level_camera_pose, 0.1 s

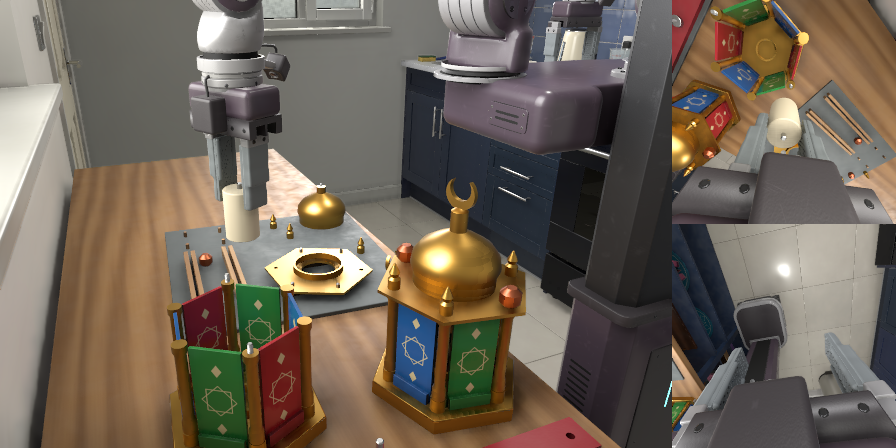R 506 136 1222, 0 100 0, 92 0 39, 94. L -111 209 591, -1 100 1, -79 -1 61, 38. Base. Camera 464, 0 39 92, 100 0 0
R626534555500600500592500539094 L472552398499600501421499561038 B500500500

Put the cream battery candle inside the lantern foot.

R627534555500600500592500539094 L473555384500600500421500561028
